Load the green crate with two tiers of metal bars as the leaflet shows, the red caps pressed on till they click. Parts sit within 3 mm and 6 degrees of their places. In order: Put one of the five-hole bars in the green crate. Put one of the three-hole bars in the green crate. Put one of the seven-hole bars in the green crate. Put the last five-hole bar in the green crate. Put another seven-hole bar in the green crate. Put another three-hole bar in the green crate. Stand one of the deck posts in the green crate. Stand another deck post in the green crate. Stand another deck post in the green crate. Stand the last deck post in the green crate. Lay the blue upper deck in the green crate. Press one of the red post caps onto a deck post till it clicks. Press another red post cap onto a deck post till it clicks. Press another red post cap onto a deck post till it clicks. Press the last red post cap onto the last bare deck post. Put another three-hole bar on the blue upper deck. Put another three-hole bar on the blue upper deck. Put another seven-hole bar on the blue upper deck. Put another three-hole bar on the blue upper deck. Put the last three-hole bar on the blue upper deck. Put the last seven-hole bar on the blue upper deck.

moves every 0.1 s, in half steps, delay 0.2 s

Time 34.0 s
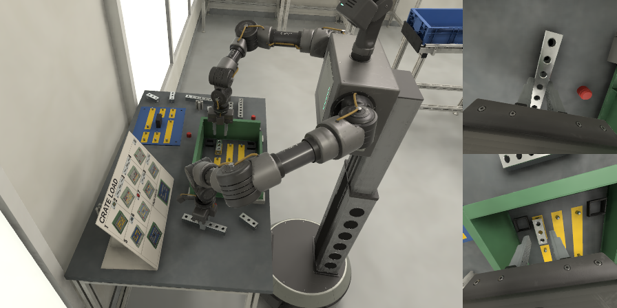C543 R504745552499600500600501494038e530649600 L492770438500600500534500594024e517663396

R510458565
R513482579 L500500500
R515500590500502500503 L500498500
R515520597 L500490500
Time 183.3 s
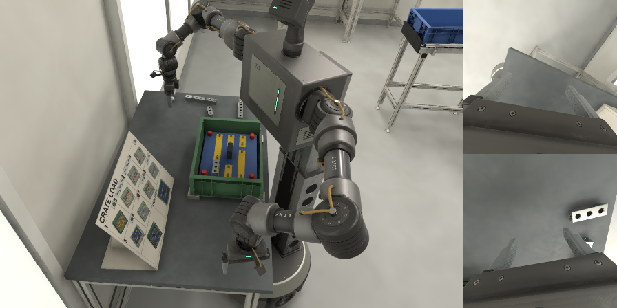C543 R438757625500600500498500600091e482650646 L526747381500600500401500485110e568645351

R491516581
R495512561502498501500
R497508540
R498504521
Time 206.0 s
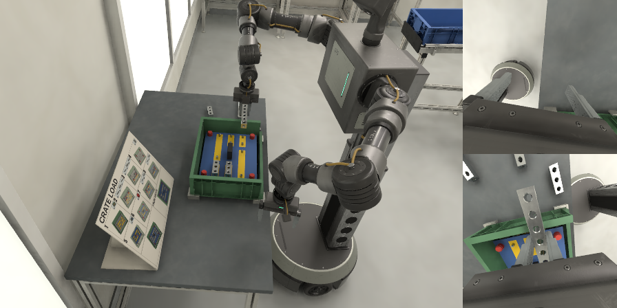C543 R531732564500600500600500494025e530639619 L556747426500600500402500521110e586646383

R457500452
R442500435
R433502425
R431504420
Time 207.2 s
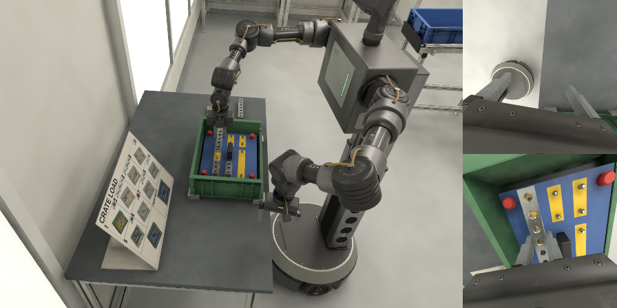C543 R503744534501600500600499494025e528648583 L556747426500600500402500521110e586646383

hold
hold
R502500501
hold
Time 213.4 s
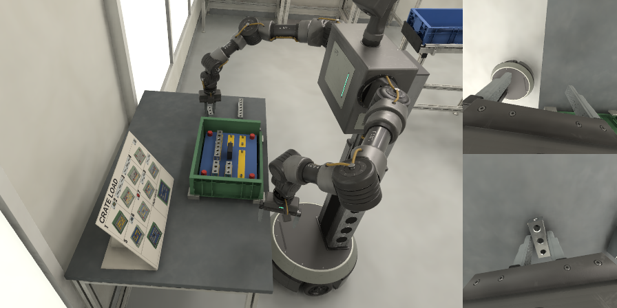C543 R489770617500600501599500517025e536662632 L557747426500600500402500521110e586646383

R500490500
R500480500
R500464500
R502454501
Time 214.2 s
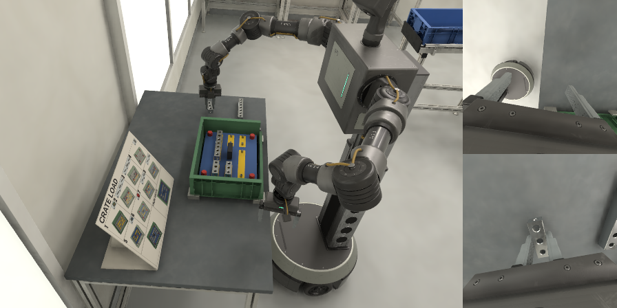C543 R489761617500600501599500517024e536655636 L557747426500600500402500521110e586646383

hold
hold
R503494493
R507486483500502500500
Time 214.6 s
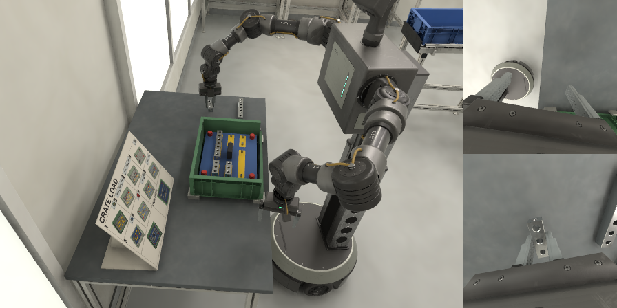C543 R489760617500600501599500517024e536655636 L556747426500600500402500521110e586646383

R513474469500504500500
R518462456500504500500
R523448438500506500500e498462495
R529440428500506500500e493460491
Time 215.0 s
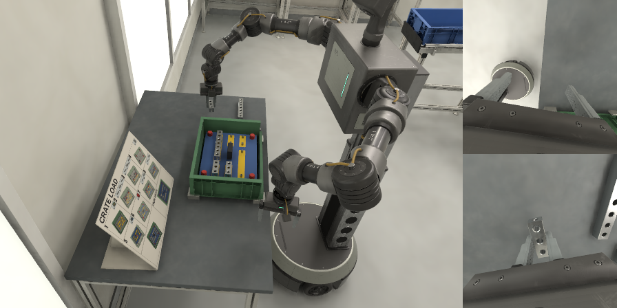C543 R491756612500600500599500515024e536653636 L556747426500600500402500521110e586646383

R532434420498506499500
R533436419498508499500
R533438414501508498500
R534446412501508498500e484466459
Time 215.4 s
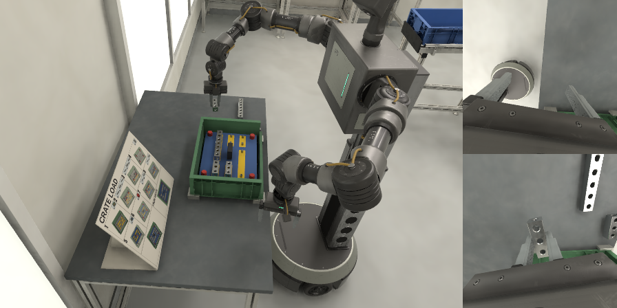C543 R498742595499600500600501509024e535644634 L557747426500600500402500521110e586646383

R536460407500508500500e483474452
R537478403500508500500e481488445
R539490399498508499500e480498432
R539496399499508497500e482506428
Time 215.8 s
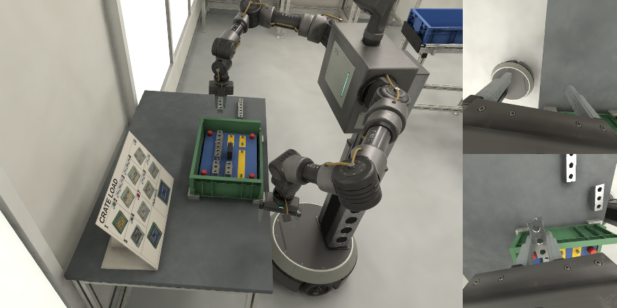C543 R504734578499600500600501504024e532639627 L557747426500600500402500521110e586646383

R539502399498508499500e484508422
R537512409500508500500e488496419
R530520426500506500500e491500432
R523536444500506500500e493522448
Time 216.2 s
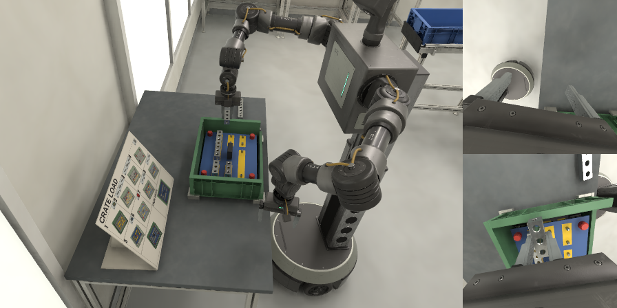C543 R512734557500600500600500498024e528640612 L556747426500600500402500521110e586646383

R514550465e495540465
R508558480e497552475
R505552489
R502540494
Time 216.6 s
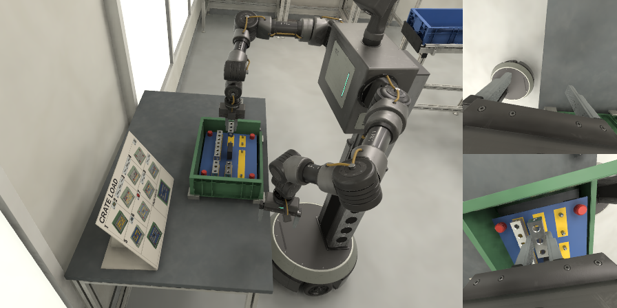C543 R516744545500600500600500495024e527647598 L557747426500600500402500521110e586646383

R501528498
R502524501
R502520501
R500516500
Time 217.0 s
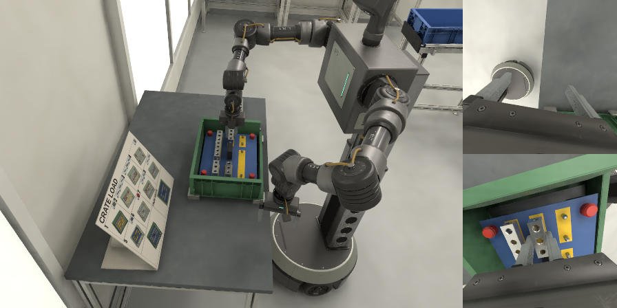C543 R516751545500600500600500495024e527652597 L557747426500600500402500521110e586646383

R500508500
R500502500
hold
hold
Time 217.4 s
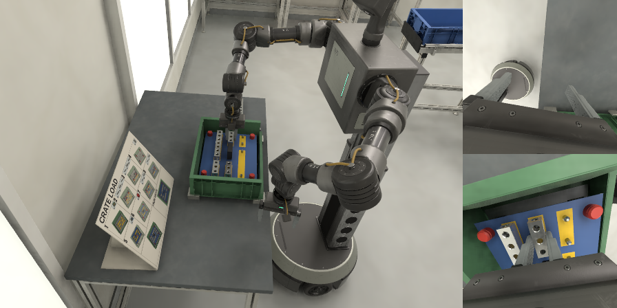C543 R516753545500600500600500495024e527654596 L556747426500600500402500521110e586646383

R500500500500502500514
hold
hold
hold
hold
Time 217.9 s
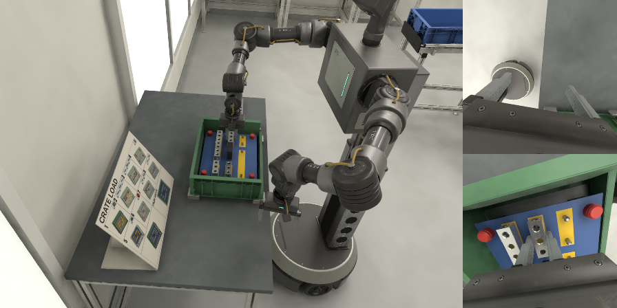C543 R516753545500600500600500494037e527654596 L557747426500600500402500521110e586646383

hold
R501496503
R501486503
R505470504
R508452507500498500500
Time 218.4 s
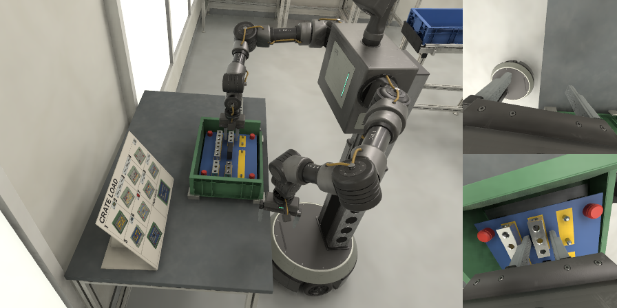C543 R516753545500600500600500494038e527653597 L557747426500600500402500521110e586646383

R514444519
R524446531500498500500
R538456550500496500500
R551466566501494498500e507466568
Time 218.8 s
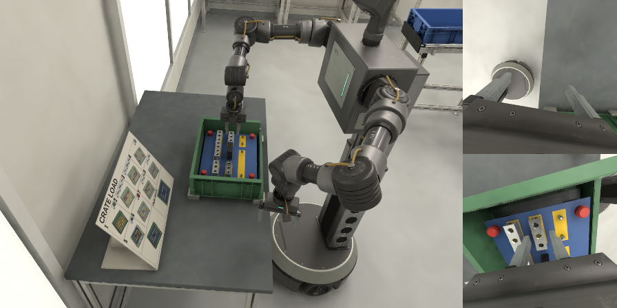C543 R518743548499600500600501495038e527646603 L557747426500600500402500521110e586646383

R559476578501494498500
R565482585500494500500
R566494583501494498503
R557506573501494498500
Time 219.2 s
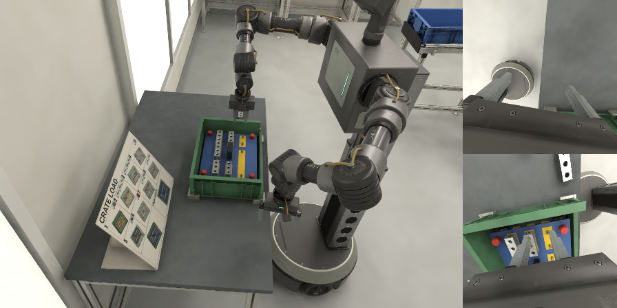C543 R529736562499600500600501499038e530641618 L557747426500600500402500521110e586646383

R548526563501494498500
R539548553
R536568549500496500500
R537582547500496500500e520566541
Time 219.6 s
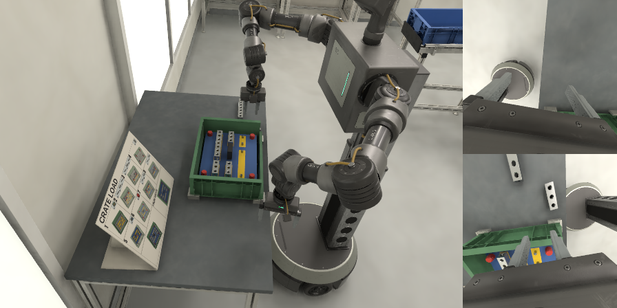C543 R541739576500600500600500503041e534646631 L557747426500600500402500521110e586646383

R534580544500496500500e521562532
R529570535e520552530
R520552525500498500500
R513534516
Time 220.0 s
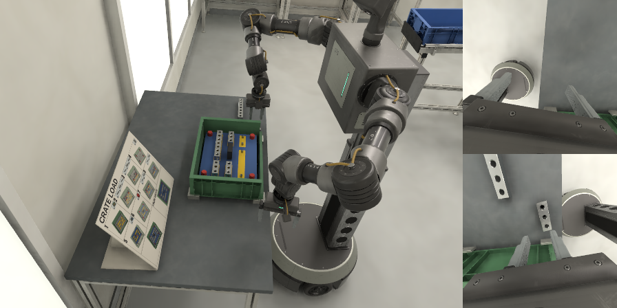C543 R548755586500600500600500506041e538659638 L557747426500600500402500521110e586646383

R507518509
hold
hold
hold
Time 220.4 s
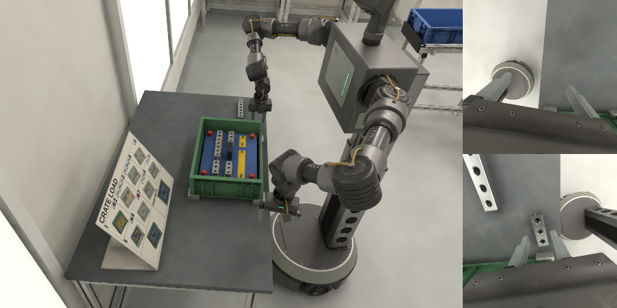C543 R551762589500600500600500506041e540662641 L557747426500600500402500521110e586646383

R500506500
R500516500
R499528502
R499534502
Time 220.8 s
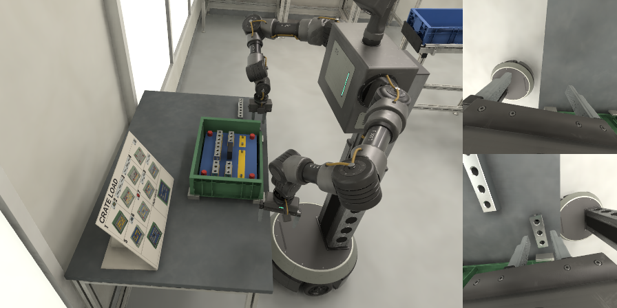C543 R551763589500600500600500506041e540663641 L557747426500600500402500521110e586646383

R501530503500498500500
R499520502
R499510502
hold
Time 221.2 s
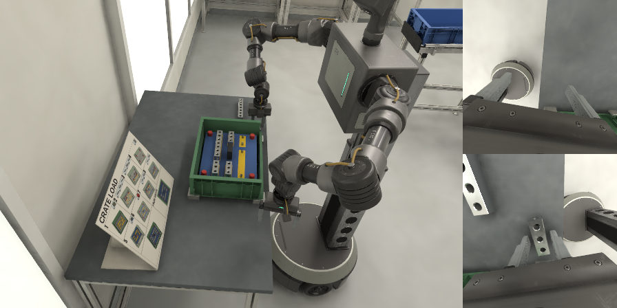C543 R551769589500600500600500507041e542668641 L557747426500600500402500521110e586646383

hold
R500500500500500500460
hold
hold
hold
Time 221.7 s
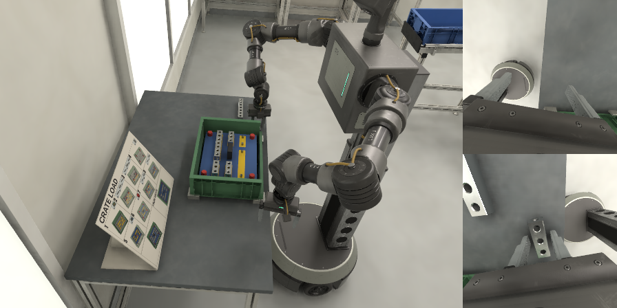C543 R551770589500600500600500507038e542668641 L557747426500600500402500521110e586646383

hold
hold
R500498500
R500490500
R500480500
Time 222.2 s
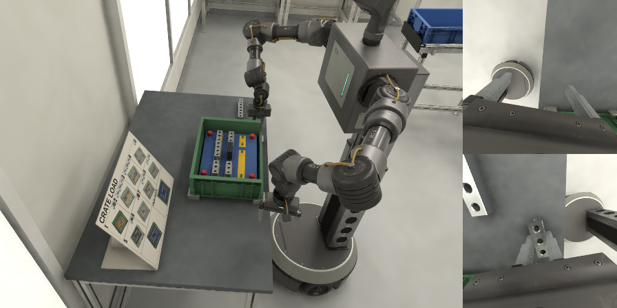C543 R551770589500600500600500507024e542668641 L557747426500600500402500521110e586646383

R500466500
R501456498
R502460501
R502472501
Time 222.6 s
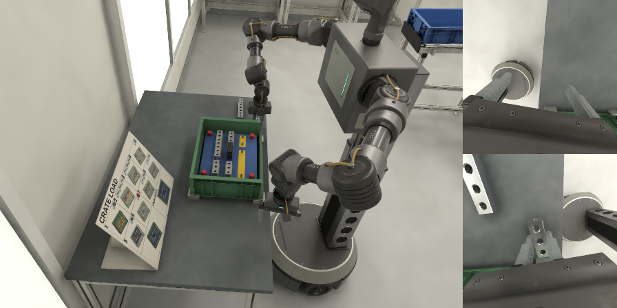C543 R551764589500600500600500507024e541664641 L557747426500600500402500521110e586646383

R500486500
hold
R500500500
hold
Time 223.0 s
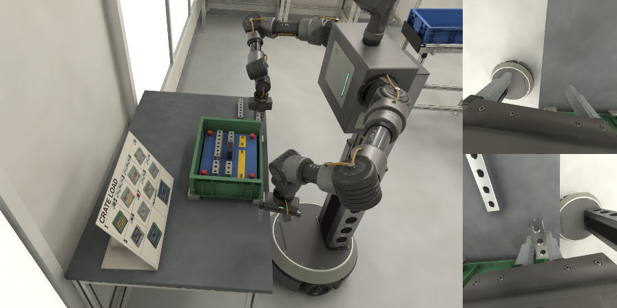C543 R551760589500600500600500507024e540661642 L557747426500600500402500521110e586646383

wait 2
R499490497
R498478495
R496458490500502500500e487460490
R493438484
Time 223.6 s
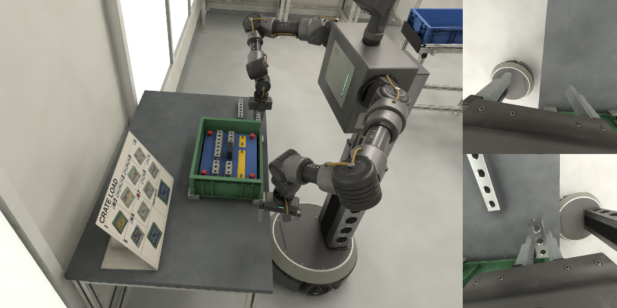C543 R551758589500600500600500507024e540660641 L557747426500600500402500521110e586646383

R490416477500502500500
R488408471
R485416468500502500500
R483434463
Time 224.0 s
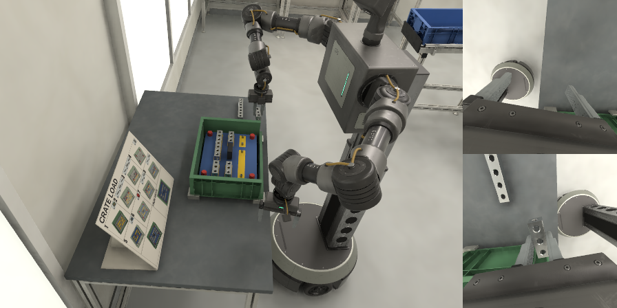C543 R548742584500600500600500506024e537647638 L557747426500600500402500521110e586646383

R478456452501504498500
R471476439500506500500
R463492420500506500500e474486420
R457500405500508500500
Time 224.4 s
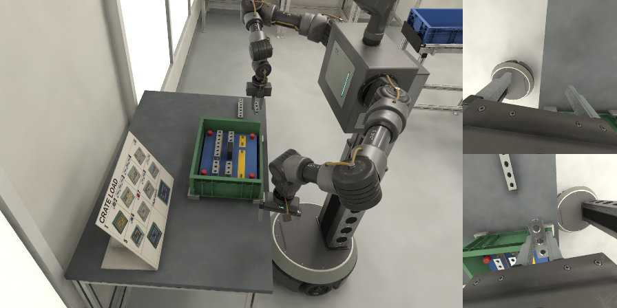C543 R544732574500600500600500503024e533638628 L557747426500600500402500521110e586646383

R456508402500508500500
R459514405499508502500
R465524421497506501500
R474536442497504501500
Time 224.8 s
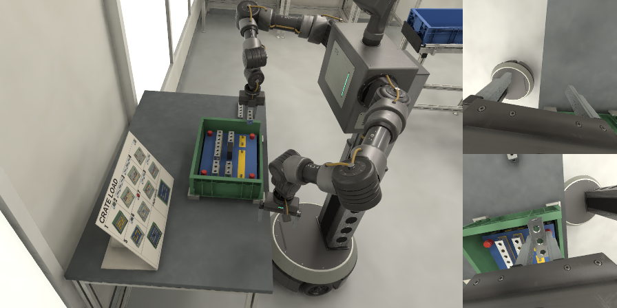C543 R536733557500600501600500498024e529638614 L556747426500600500402500521110e586646383

R483550463
R488560476499502502500
R494554489e499536480
R497542497
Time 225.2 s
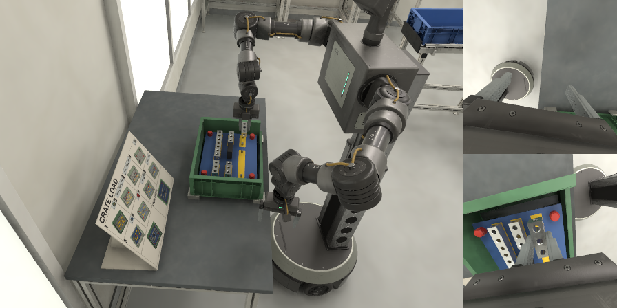C543 R530741545500600500600500495024e527645601 L557747426500600500402500521110e586646383

R500530500500500500500
R502524501
R500520500
R500518500
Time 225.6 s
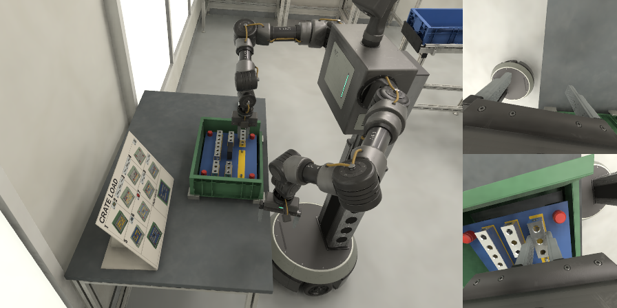C543 R530751544500600500600500494024e527653597 L557747426500600500402500521110e586646383

hold
hold
hold
R500500500500500500514
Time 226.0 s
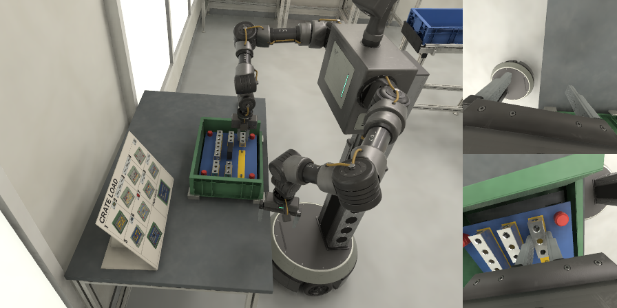C543 R530753544500600500600500494024e527654597 L557747426500600500402500521110e586646383

hold
hold
hold
R502498501
R501490503
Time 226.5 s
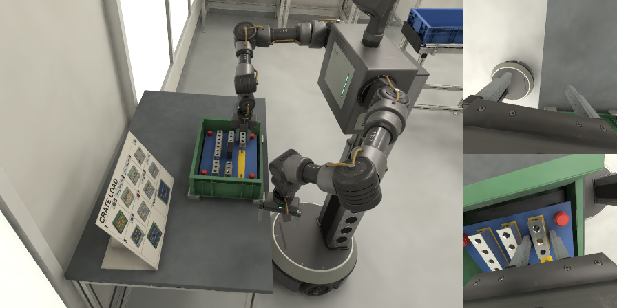C543 R530753544500600500600500494038e527654597 L557747426500600500402500521110e586646383

R500478504
R500460511
R501446518
R499444534
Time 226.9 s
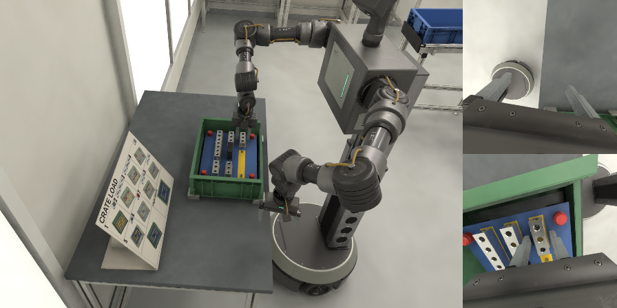C543 R530749545500600500600500494038e527651599 L557747426500600500402500521110e586646383

R500450552e504454554
R499462577
R499472597
R500490606
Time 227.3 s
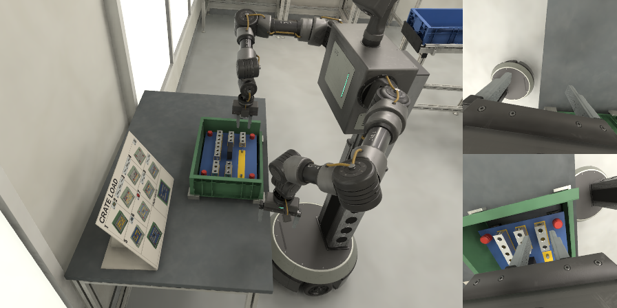C543 R530738556500600500600500494038e528642610 L556747426500600500402500521110e586646383

R500504610
R501522608e535508601
R500536606500500500503e539518594
R498544601e542526588
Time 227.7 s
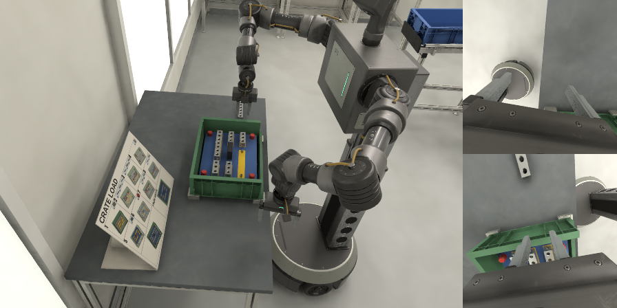C543 R530738578500600500600500494038e534642632 L557747426500600500402500521110e586646383

R500550601e547528580
R500550601
R500550600500498500500
R500550600
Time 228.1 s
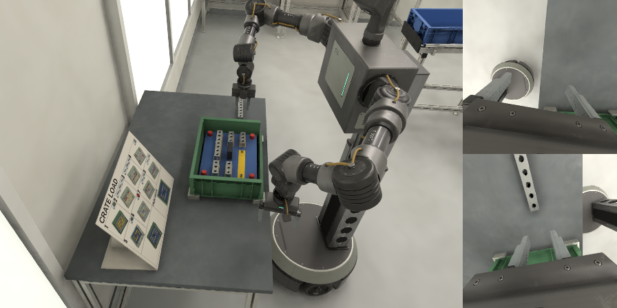C543 R530749600500600500600500495041e544647650 L557747426500600500402500521110e586646383

R500546595
R501540582
R501534567
R498524547
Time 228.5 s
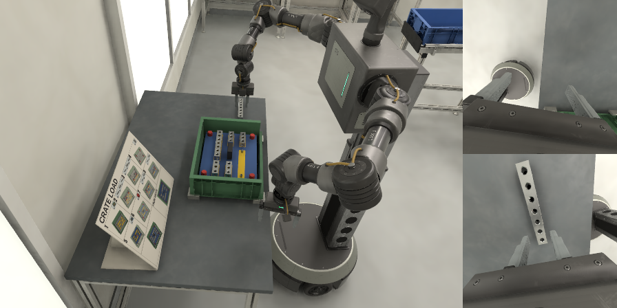C543 R530757617500600499600500495041e553652660 L557747426500600500402500521110e586646383

R499514528
R500504511
hold
hold
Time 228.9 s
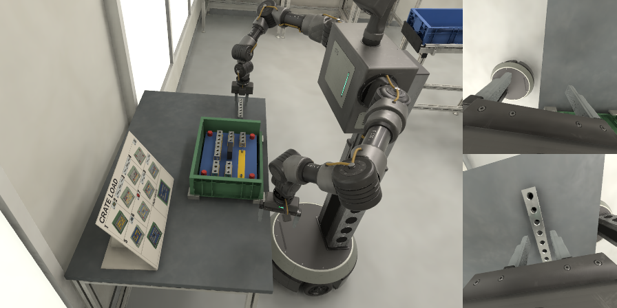C543 R530762626500600499600500495041e559654665 L557747426500600500402500521110e586646383

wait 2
R500508500e495498496
R500516500
R500526500
R500534500
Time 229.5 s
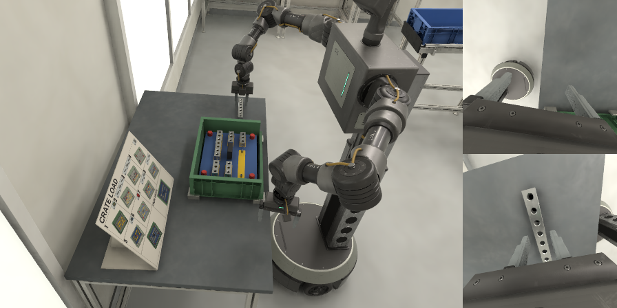C543 R530763626500600500600500495041e558654665 L557747426500600500402500521110e586646383

R500532500
R500520500
R500510500
hold
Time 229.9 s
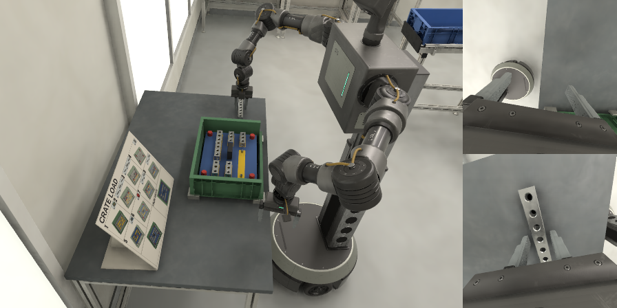C543 R530769626500600500600500495041e557658663 L557747426500600500402500521110e586646383

hold
R502500501500500500460
hold
R500500500
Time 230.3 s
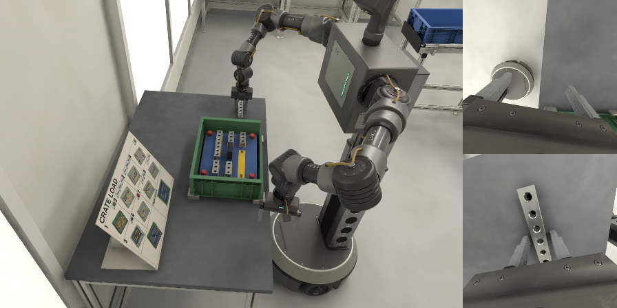C543 R530770626500600500600500495041e557659663 L557747426500600500402500521110e586646383

hold
R500498500
R500490500
R500480500
R500464500
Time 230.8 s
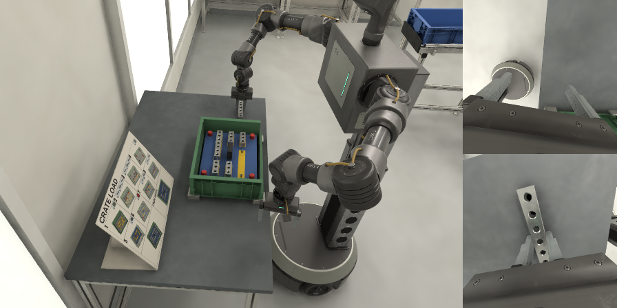C543 R530770626500600500600500495025e557658663 L557747426500600500402500521110e586646383

R501452498
R501458498
R500472500
R500486500
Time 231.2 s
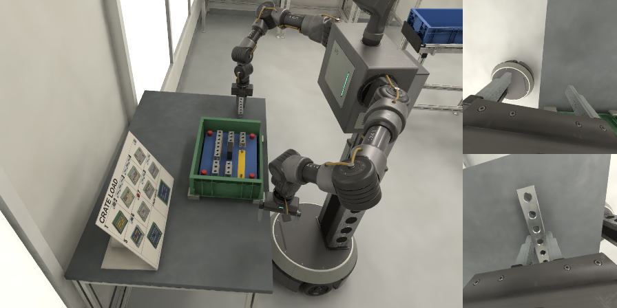C543 R530762626500600499600500495025e559654665 L557747426500600500402500521110e586646383

hold
hold
hold
R501490492
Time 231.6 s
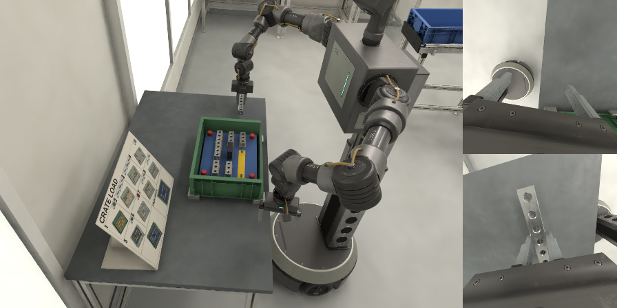C543 R530760626500600500600500495025e559653666 L556747426500600500402500521110e586646383

R500482483
R499468465e481480484
R499456450
R499440433
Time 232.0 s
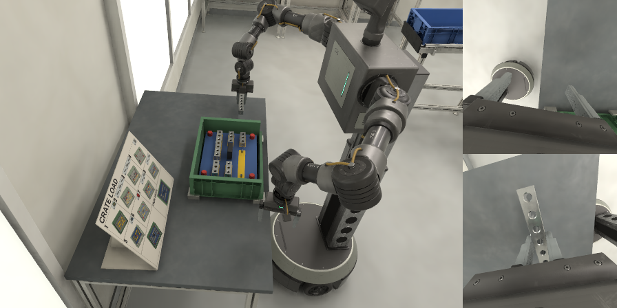C543 R530757623500600499600500495025e557651664 L557747426500600500402500521110e586646383

R500430420
R499426413
R500428409
R501440408e451460430
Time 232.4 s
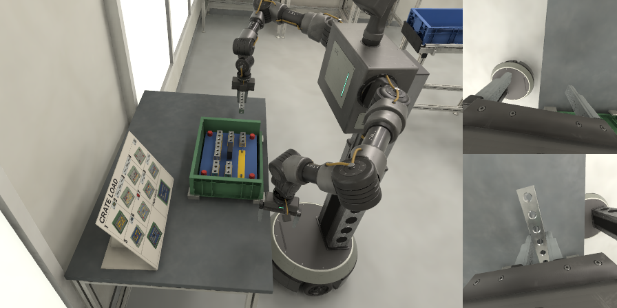C543 R530743607500600500600500495025e549644656 L557747426500600500402500521110e586646383

R500456405e450466421
R497476395500500500500e447482407
R499490387e448494395
R499498385
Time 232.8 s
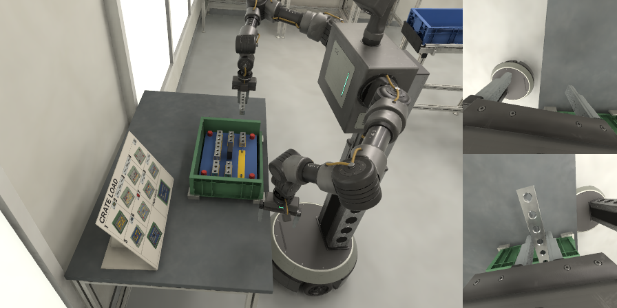C543 R530734587500600500600500495025e538638640 L557747426500600500402500521110e586646383

R499502385
R499502385
R499500385
R500502383e483504387
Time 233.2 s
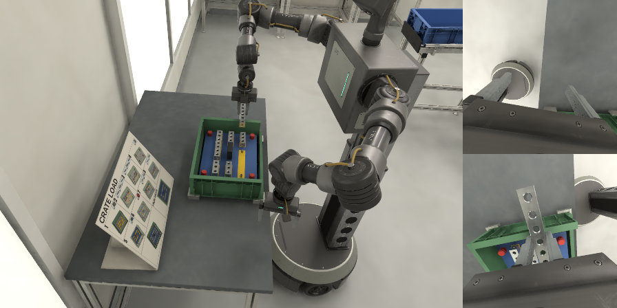C543 R529734565500600500600500495025e531639623 L556747426500600500402500521110e586646383

R501502386e491502389
R499502385500502500500e497504386
R499500385
R499504387
